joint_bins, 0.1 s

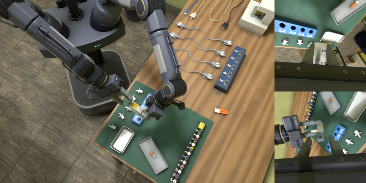R joints -28 44 -2 92 4 9 41, 579 95 217, 51 51 -70, -20 -72 -67, 44. L joints 4 59 -1 52 9 70 49, 643 166 134, 0 -47 -88, 84 -48 26, 29. Torso joints 540. Camera 935 40 1084, -39 12 -91, 33 95 -2

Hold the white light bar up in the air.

128 128 128 128 128 128 128 102 128 128 128 128 128 128 128 1 128
